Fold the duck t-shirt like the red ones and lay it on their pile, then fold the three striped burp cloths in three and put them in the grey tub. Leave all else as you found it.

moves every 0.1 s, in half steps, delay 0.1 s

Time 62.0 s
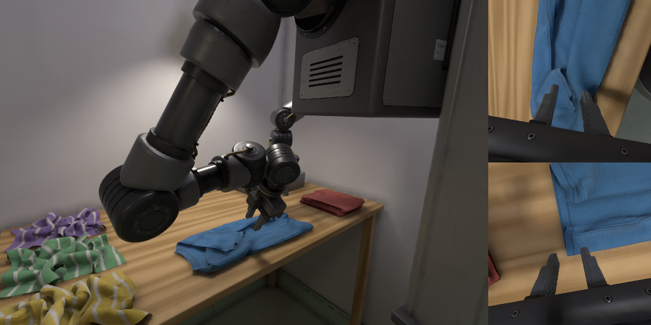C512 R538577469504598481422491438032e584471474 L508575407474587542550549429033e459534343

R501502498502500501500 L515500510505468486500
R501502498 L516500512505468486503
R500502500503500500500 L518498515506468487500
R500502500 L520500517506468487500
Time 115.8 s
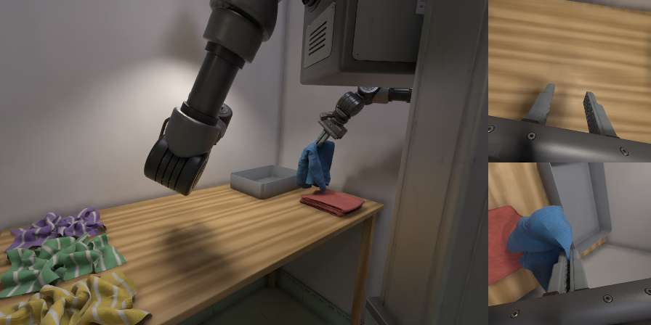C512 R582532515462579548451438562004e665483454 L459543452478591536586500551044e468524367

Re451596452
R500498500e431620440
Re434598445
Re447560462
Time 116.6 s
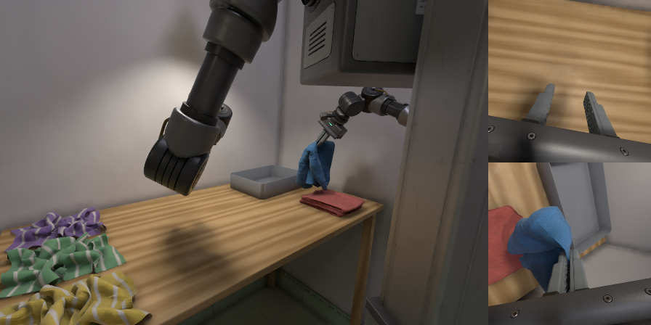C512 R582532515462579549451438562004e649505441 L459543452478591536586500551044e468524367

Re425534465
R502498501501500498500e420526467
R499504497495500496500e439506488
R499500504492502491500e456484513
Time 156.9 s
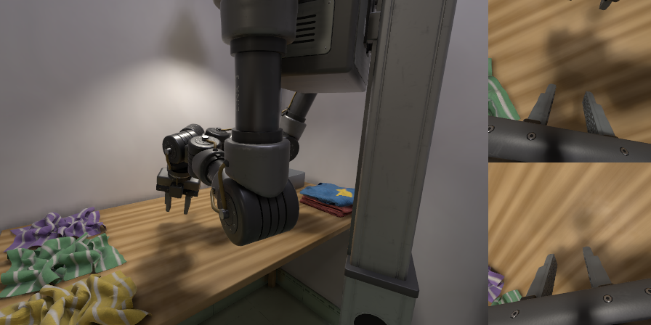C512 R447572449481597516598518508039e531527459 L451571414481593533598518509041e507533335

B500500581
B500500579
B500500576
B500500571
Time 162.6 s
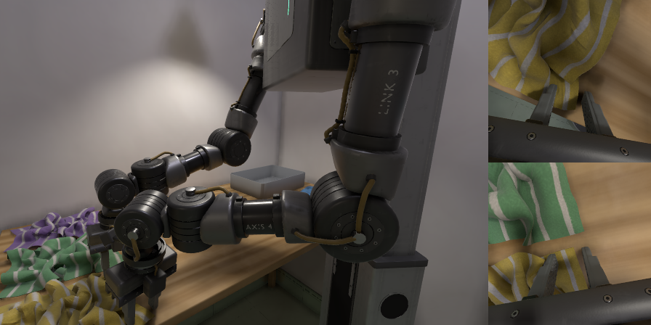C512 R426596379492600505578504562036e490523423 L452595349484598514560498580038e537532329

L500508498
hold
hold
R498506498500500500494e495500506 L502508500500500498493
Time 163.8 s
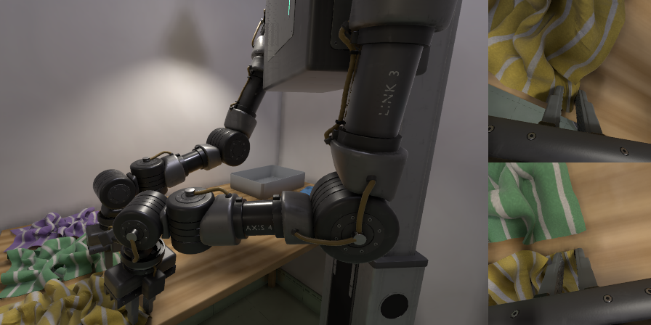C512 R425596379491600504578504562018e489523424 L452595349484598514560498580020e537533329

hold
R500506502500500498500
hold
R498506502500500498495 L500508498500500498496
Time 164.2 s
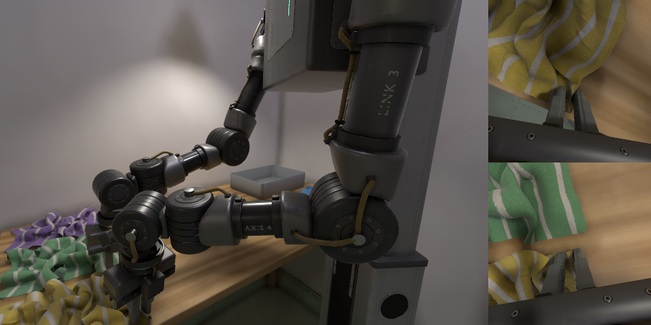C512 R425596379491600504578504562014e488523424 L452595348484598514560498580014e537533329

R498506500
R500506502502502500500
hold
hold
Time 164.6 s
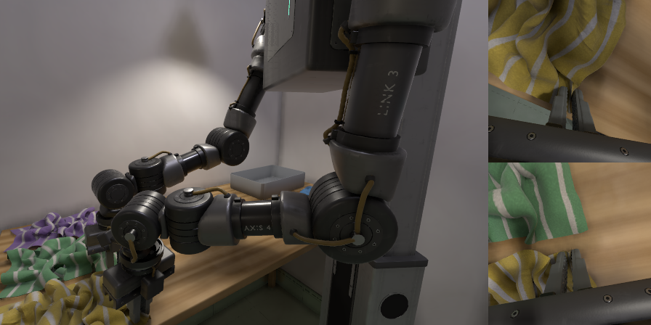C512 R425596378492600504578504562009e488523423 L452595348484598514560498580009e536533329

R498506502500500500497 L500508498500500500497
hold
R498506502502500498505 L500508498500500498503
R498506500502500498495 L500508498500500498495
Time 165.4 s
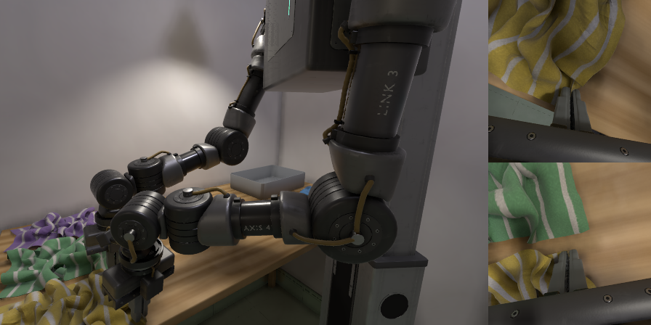C512 R424596378492600504578504562002e488523423 L452595348484598514560498580002e536533329

hold
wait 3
Le499500486
Le498502474
Le494504471
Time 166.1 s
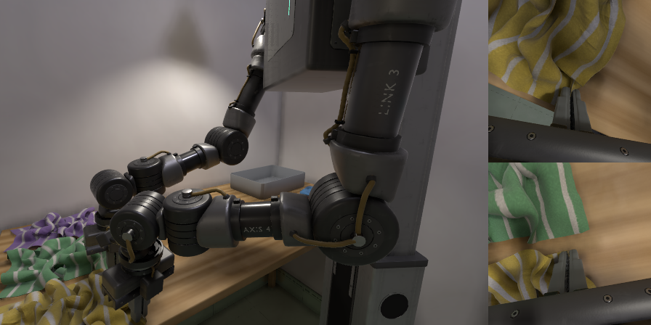C512 R424596378492600504578504562002e487522423 L452595348484598514560498580002e536533328

Le493504471
Le489502469
Le485500469
Le483500468
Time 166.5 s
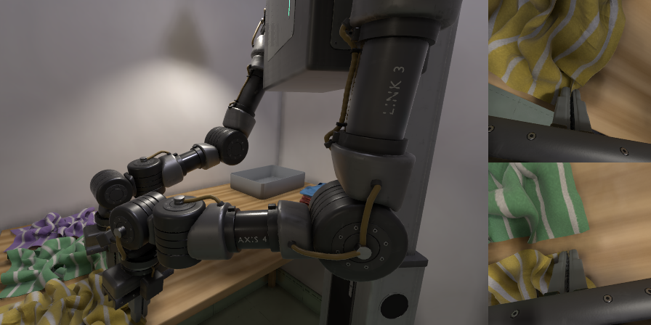C512 R424596378492600504578504562002e487523423 L452595348484598514560499580002e534533321

Le479500466
Le475500464
Le473498462
Le470496457
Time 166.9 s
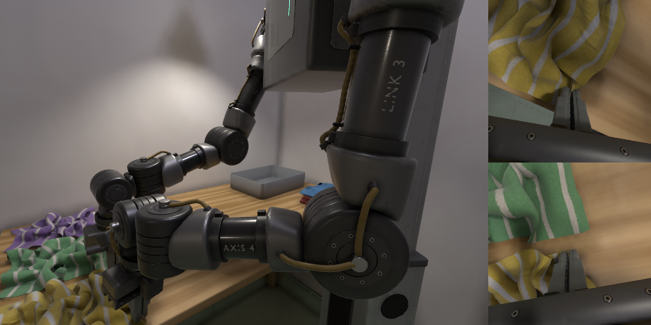C512 R424596378492600504578504562002e487523423 L452595348484598514560499580002e530533314

Le466492455
Le462490452
Le458488450
Le454486448
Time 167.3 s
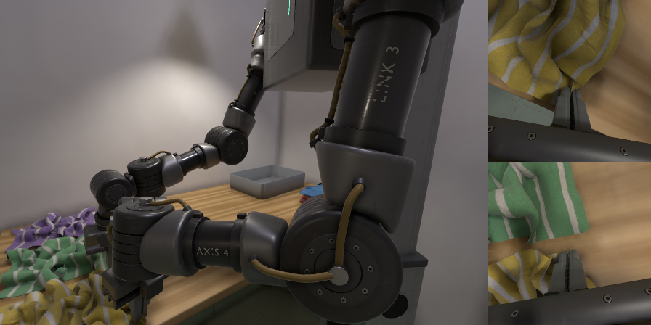C512 R424596378492600504578504562002e487522423 L452595348484598514560499580002e523532306

Le452482448
Le450478449
L498508500e448474449
Le446470453
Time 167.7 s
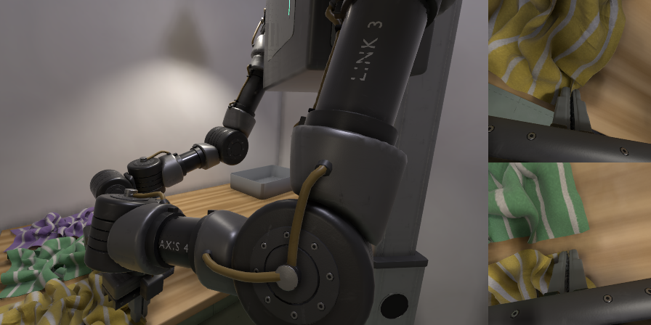C512 R424596378492600505578504562002e487522423 L451595348484598514560499580002e513528296

Le446468455
L500508498502502498500e443466459
Le430456452
R498504502500500500500 L500506496500500500500e437458464
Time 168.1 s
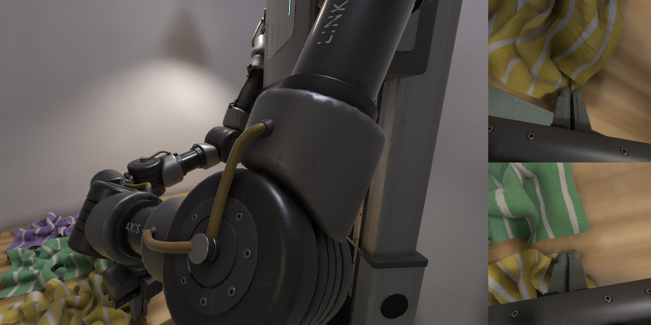C512 R424596378492600504578504562002e487522423 L451595348484598514560498580002e503522288

R499490506498502504500 L499492494494502501500e459474486
R499472510495504508500 L497474492490506501500e470484501
R499448514493504513500 L495450493484508505500e463482515
R499434516493506515500 L493434493477510508500e444472525
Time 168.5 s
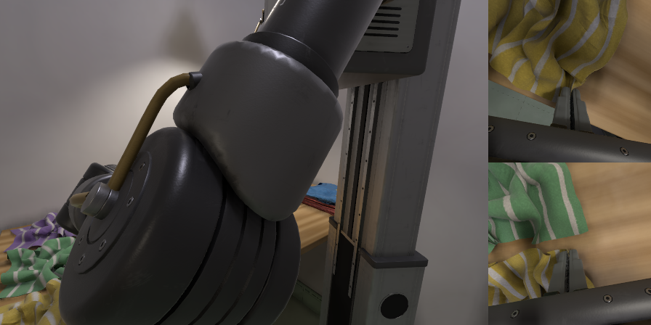C512 R424591379488599502579508560002e490524426 L451592347483598510562503578002e493516283

R497430516492508517500 L489430493477514510500e432462524
R495434514492510517500 L482434494481516512500e410436516
R493436513492512517500 L479436492485518515500e397410507
R491436511492512519500 L477436488486520517500e399400505
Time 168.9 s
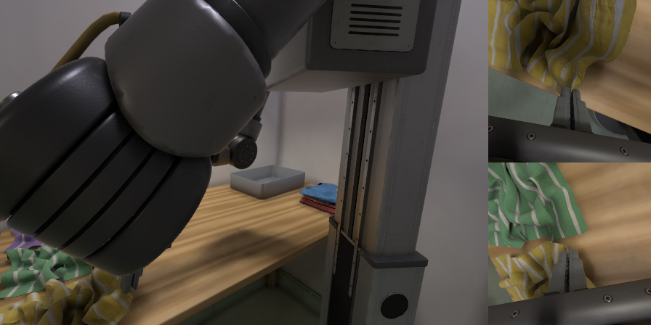C512 R423577383475597498581522555002e495527434 L448577346474597498569520570002e479507287

R491436511492514519500 L477436490488520517500e413400512
R491436511492514519500 L477436492488520517500e424402519
R491438513492514519500 L475436492488520517500e433404526
R491438513492514519500 L472436494488520519500e439406533
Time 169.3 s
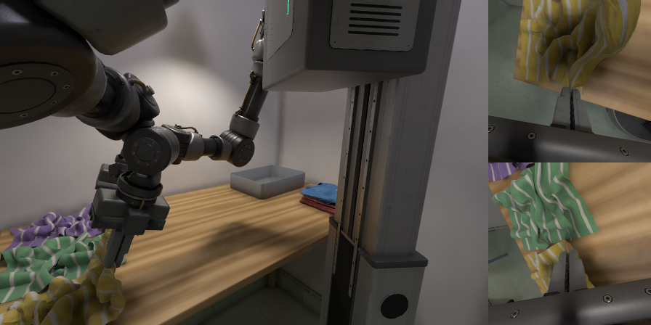C512 R421563385461592495582537545002e493528444 L443563344461592495575534557002e460487289

R489436511492514519500 L472436494488520519500e444402539
R491434511492514519500 L474436496488520519500e452402548
R493432511492512517500 L476432498488518517500e458394563
R495432512491510515500 L478430498489514515500e467390575
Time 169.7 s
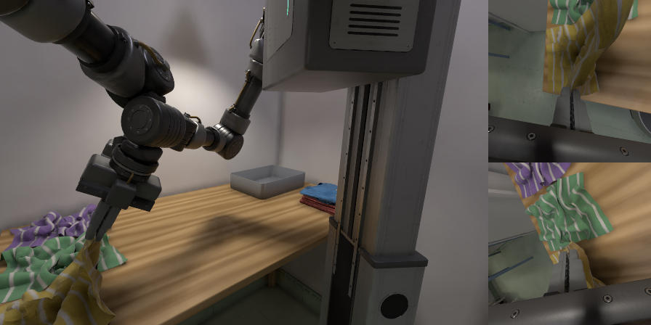C512 R419549388448585495579551534002e485523455 L437549343448585495576549542002e448466297

R497430512491508515500 L480430498489512515500e476390584
R497430512490508517500 L480430500489510515500e488396587
R495428512490508517500 L478426500487510515500e494400588
R495428512493508515500 L476426502487510515500e506404587
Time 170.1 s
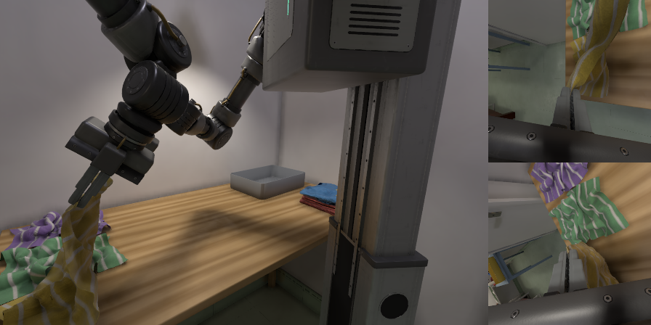C512 R418533390437578493574562525002e475516464 L432534342438578494573561531002e443442314

R497424510493508515500 L478424502488510517500e515404586
R497422510491508515500 L478424502488510517500e524408586
R497422510491508515500 L480424504489510515500e533408581
R499424512491508515500e469466509 L479422506489510515500e534418565
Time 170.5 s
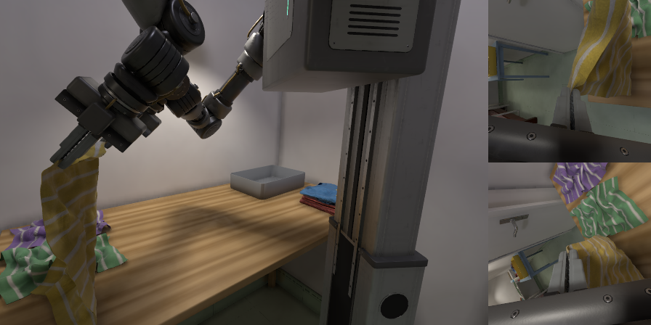C512 R418517392428569492568572516002e465507469 L427517343428569492567572520002e445422332

R499422512491508515500 L479422506489510515500e532432543
R499424510491508515500 L480424504487510515500
R497434508493506513500 L482434504489508513500
R497452506495506510500 L486452503493506509500
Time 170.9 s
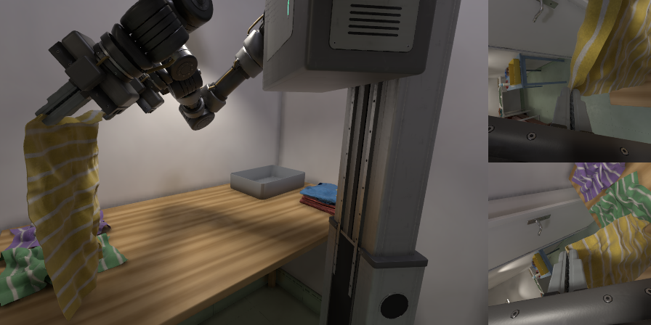C512 R417501395421560492560580507002e458500470 L423501344421560492560580508003e452406342

R500474502497504506500 L492474501497504506500
hold
R500500500
hold
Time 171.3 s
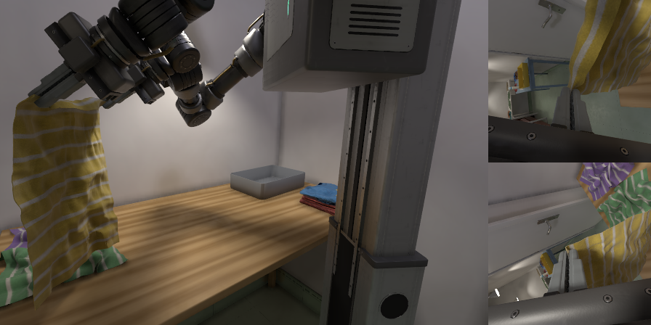C512 R417496396418557493557582505002e455497470 L422496344419558493557582505003e454401342

hold
hold
hold
B500500499
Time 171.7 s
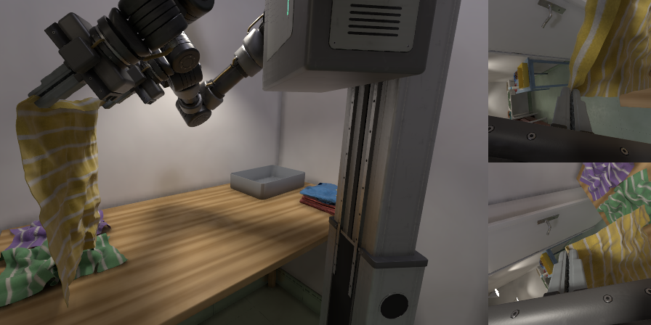C512 R417496396418557493557582505002e455497470 L422496344419558493557582505003e454401342

B500500493
B500500483
B500500472
L500498506 B500500462
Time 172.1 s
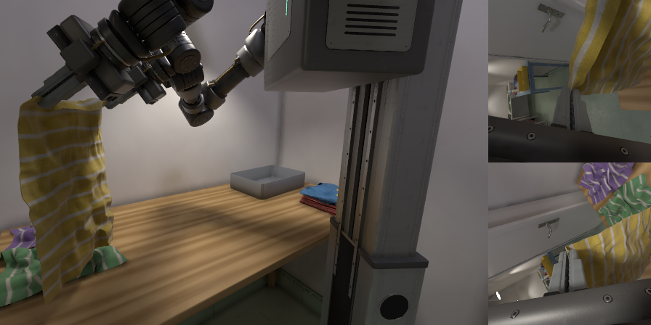C512 R418496400418557496557582503002e458497472 L420496348418558496558582504003e453401344

R502498506 B500500453
B500500445
B500500439
B500500433
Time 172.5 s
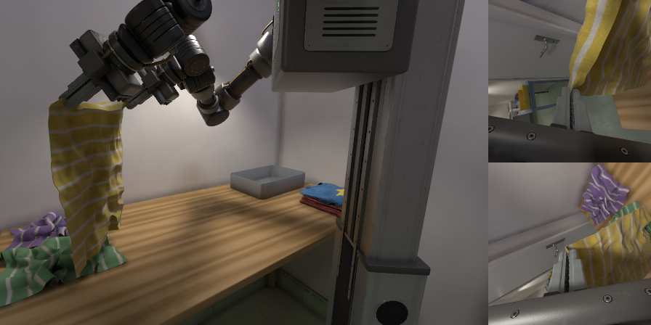C512 R422496420418557508557582494002e471497484 L417496369419558508558582495003e449401358

R500500500 L502500502 B500500427
B500500423
B500500422
R502500501 B500500420
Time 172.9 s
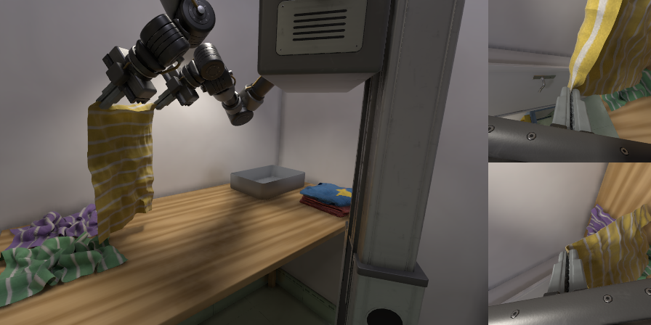C512 R434496447422557526554582482002e495497499 L417496399422558526555582482003e447401380

B500500421
B500500422
B500500425
B500500430
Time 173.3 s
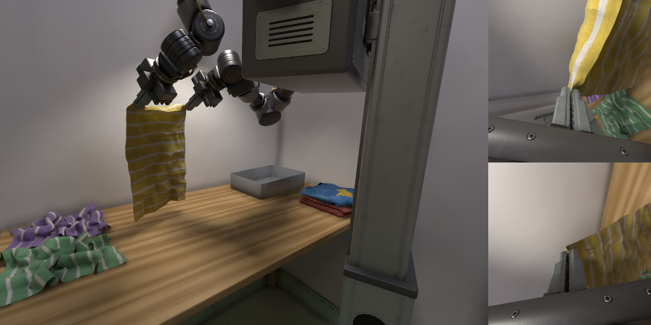C512 R453496473430557543548582469002e525497508 L425496429431558543549582470003e449401405

B500500436
L499500498 B500500442
B500500450
R497498497 L497500497 B500500458
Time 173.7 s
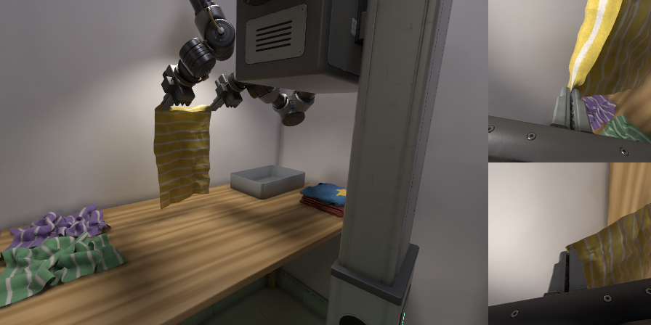C512 R472496489440557556542582461002e550497511 L437496452440558556542582461003e456401424

B500500468
B500500477
L497500497 B500500488
R497500497
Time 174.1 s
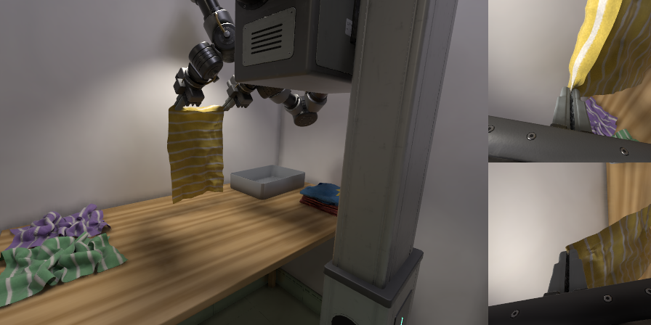C512 R482496496445557561538582457002e563497510 L443496462445558561539582457003e460401433

L498500496
hold
hold
hold
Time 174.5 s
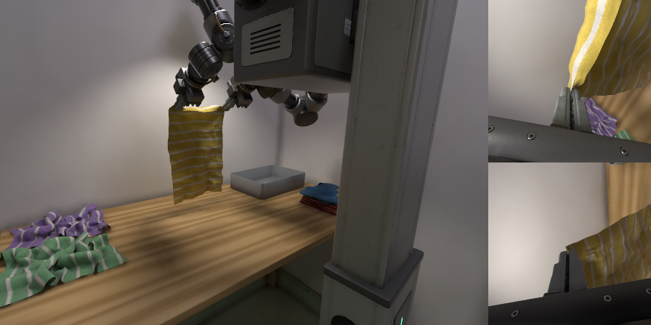C512 R481496496445557561538582457002e564497509 L443496461446558561539582457003e461401434

hold
hold
hold
hold
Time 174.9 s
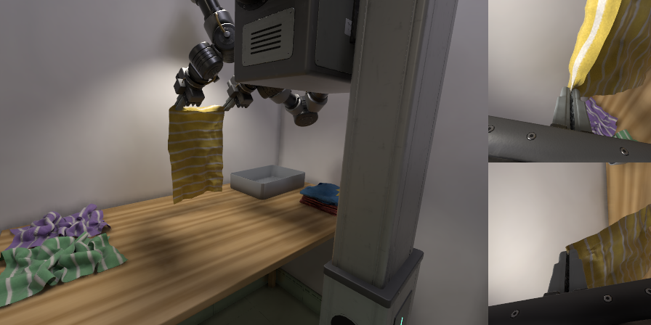C512 R482496496445557561538582457002e564497510 L443496462446558561539582457003e461401434

hold
hold
hold
hold
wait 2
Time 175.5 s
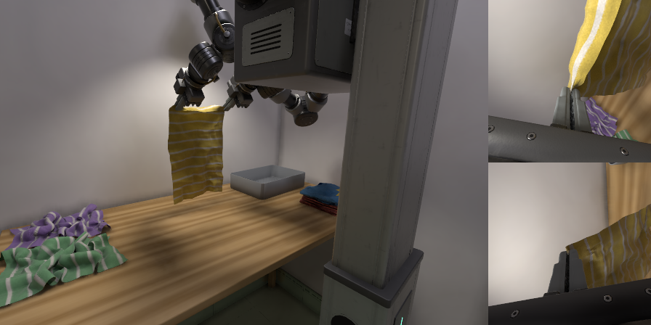C512 R481496496445557561538582457002e564497510 L443496461446558561539582457003e461401434

R491502513499500499500 L488502511499500499500
R480504528497500497500 L477504523497500497500
R468512541496500496500 L462510536496500496500
R462518549496500496500 L456518544496500496500
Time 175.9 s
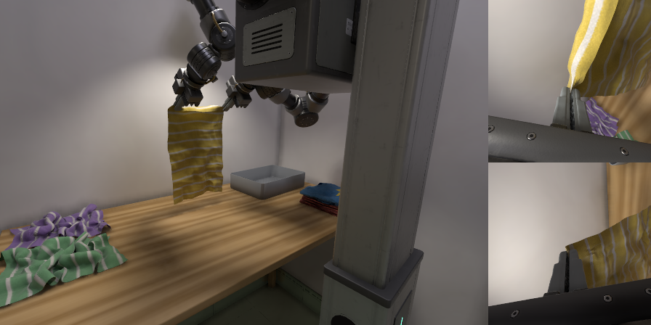C512 R480496498446558561539581457002e564498509 L442496463446558560539581457003e454401431

R462524552496500496500 L454526545494502495500
R466530547494500495500 L460528542494502495500e405546456
R471536541494500495500 L467534537494502495500e407570457
R474544535494500495500 L469544531493500493500e427570464
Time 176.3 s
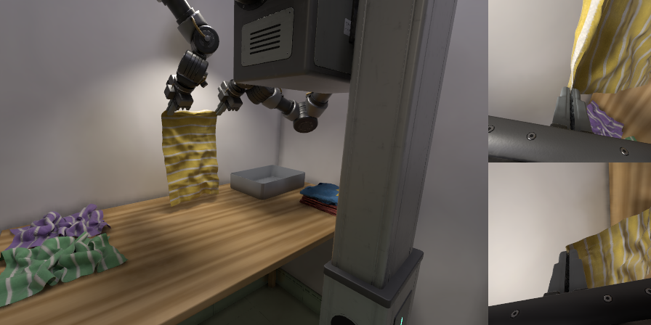C512 R472502509448563557542577453002e563504503 L432502473448563558542578453003e434407422

R475554531493500493500 L472556528493500493500e443578473
R477562525493500493500 L476562524493500493500e456576480
R488558513494502495500 L487560512493500493500e475556489
R504550498494502495500 L503550497494500495500e491538498
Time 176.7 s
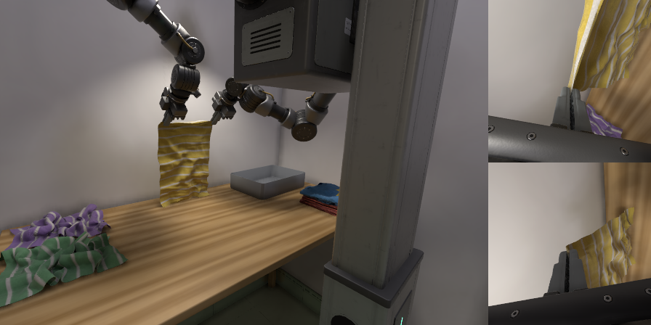C512 R466513516451569554546572449002e560512493 L426513480451569554546573449003e422423416

R527536476494500495500 L525538475494500495500e502526507
R543530455494500495500 L543532455496500496500e509518511
R550528448496500496500 L549528445496500496500e514518518
R550530448496500496500 L548530446494500497500e520520520
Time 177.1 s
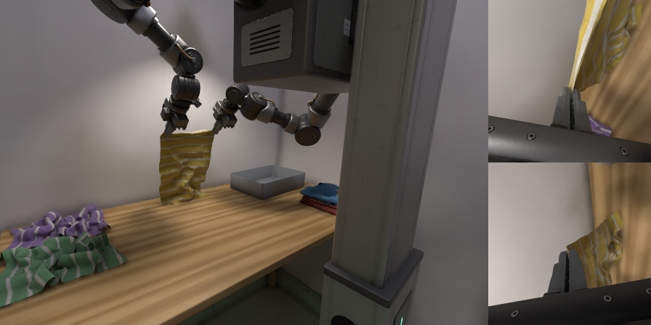C512 R470522511454573551548568446002e564515491 L430522475454573551549569446003e421429417

R545534449496500496500 L544534451494500497500e524524524
R541536454496500496500 L539536454496500496500e524522527
R540536455496500496500 L537536455496500496500e534514533
R540536455496500496500 L540538455
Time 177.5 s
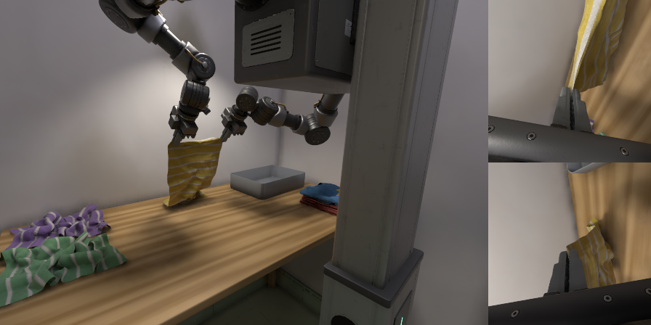C512 R480529501456575549550566444002e573514494 L439529465456575549550566444003e425434422

R541538457496500496500 L540538455494498497500
R540536458496500496500e525484514 L537538458494498497500e544526534
R540540455497500495500e522484514 L536540457494500497500e555520538
R539540457496500496500e519490509 L536540457496500496500e550528531
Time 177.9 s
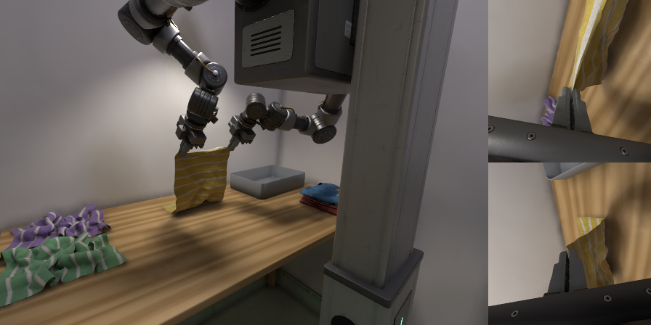C512 R488537491458578547552563442002e579512498 L448537455458578547552563442003e434439429

R539544457494500495500 L537544455494498495500e539542522
R537544458493500493500 L537544458493498493500e528544514
R539544457491500492500 L535544458491500495500e525544511
R537544458493500493500 L535544458491500495500
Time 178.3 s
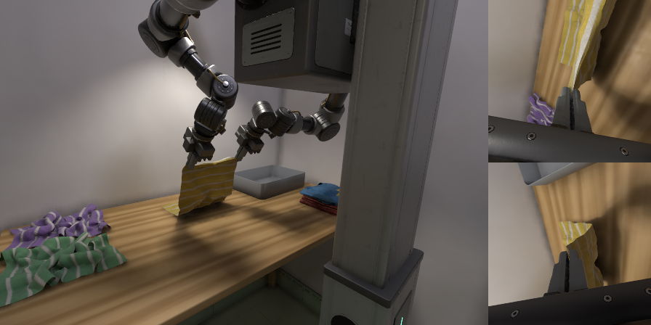C512 R496546483461581544554559440002e583511499 L456546446461581544554559440003e443447434

R537546458493500493500 L535544458493500493500
R537546461493500493500 L536546460493500493500
R539548460491500492500 L536546460493500493500
R536546460492500491500 L533546460491500492500
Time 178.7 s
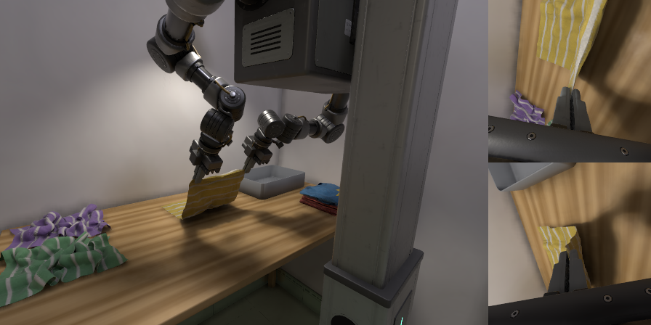C512 R504556474464585539557553437002e586513497 L464556438465585539557553437003e448458435

R536546460491500492500 L533546460490500493500e499554483
R535548461491500492500 L533548460490500493500e498554482
R536548463490500491500 L533548460490500491500e499548477
R535546461490500491500 L533546463490500491500e496542480
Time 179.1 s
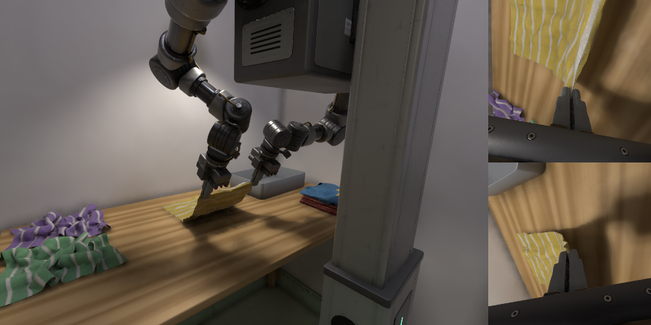C512 R511566465469589533560545434002e590515494 L471566429469589533559545433003e449469432

R529538470493502493500 L528538469493500493500e498534485
R521526479496500496500 L519526476494500495500e498524487
R511514488497500497500 L509514487e495510493
Le497502497
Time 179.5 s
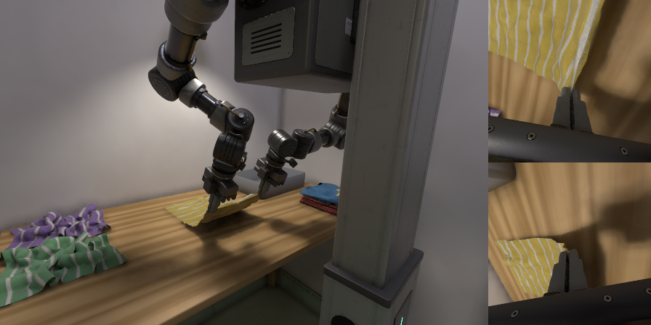C512 R517574459474592528562538431002e594518489 L477574423474592528561538431003e449477429

hold
hold
R489498506497500497500 L492498506497500497500
R481496515494500495500 L482498514494500495500e445486475
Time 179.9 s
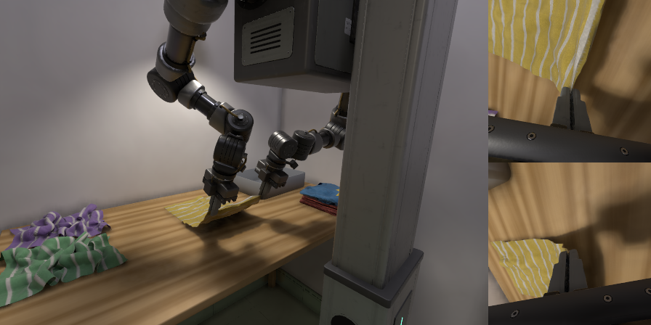C512 R518575458475593528562538431002e594519488 L477575422475593528562537431003e449477428

R474496523491500492500 L472496523491498492500e418484456
R465494533491500489500 L465496530488500489500e410484444
R465498536489500488500 L462496536487500488500e417484442
R464500540489500488500 L461498540487500488500e430488446
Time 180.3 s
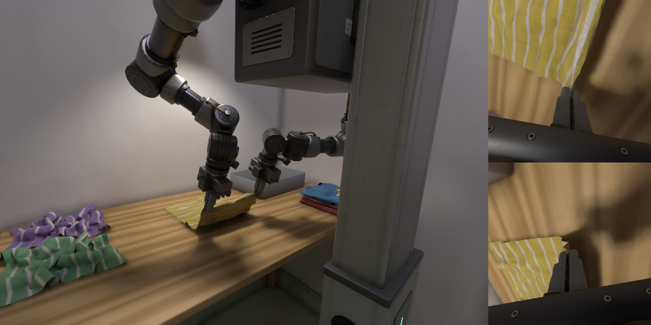C512 R513574463480596521564529429002e598528467 L473574427479595521564530429003e434474421

R465500542491500489500 L463498542489500488500e448492453
R468500541490500491500 L464500540488500489500e461488468
R470502540488500489500 L465502539488500489500e475484483
R469506537488502489500 L467504537490500491500e484484491
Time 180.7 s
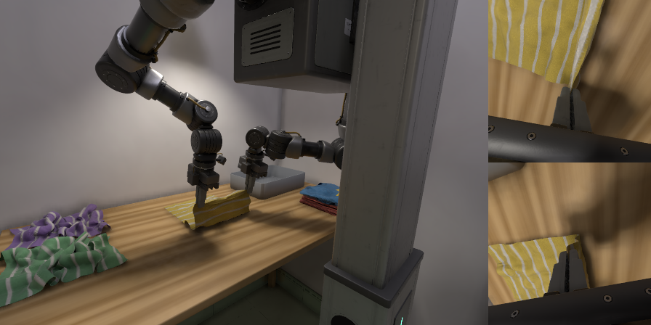C512 R505574471488598513566518427002e587532453 L465574435488598512566517427003e423472411

R468514536491502489500 L467512534490500491500e493492496
R469522534492500491500 L467522534490500491500
R472528531490500491500 L469530534490500491500
R475532531490500491500 L472534531490500491500
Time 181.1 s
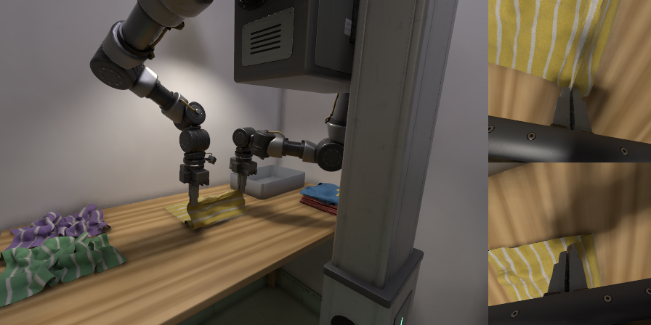C512 R498577479496600505566506426002e573532450 L458577442495600505567507426003e422470410

R476534530491500492500 L473536527490500491500
R476536527493500493500 L476536527491500492500
R479538524493500493500 L477538525493500493500
R481540524493500493500 L479542521491500495500
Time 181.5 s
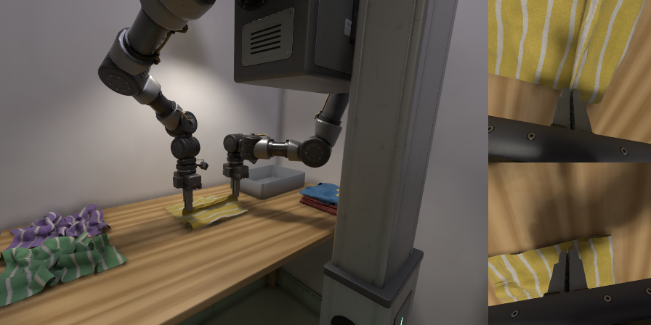C512 R493585485502600497567496426002e560529451 L453584449503600497567496426003e426474412

R485534519494500495500 L483536517493500496500
R491526513496500496500 L489528512496500496500
R496514504 L493514505
hold
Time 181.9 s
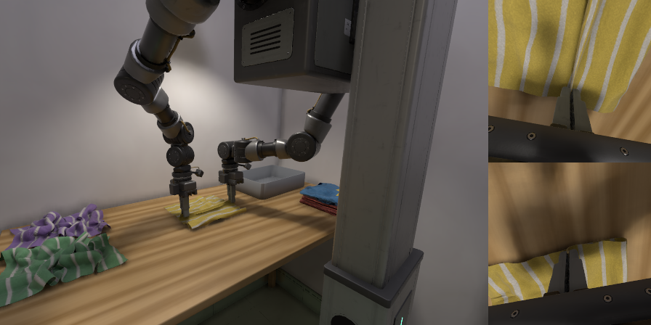C512 R489592489506599492566490426002e551526454 L449592453507599492567490426003e433480416

L499498499
hold
L500500500
R506502500 L505504497
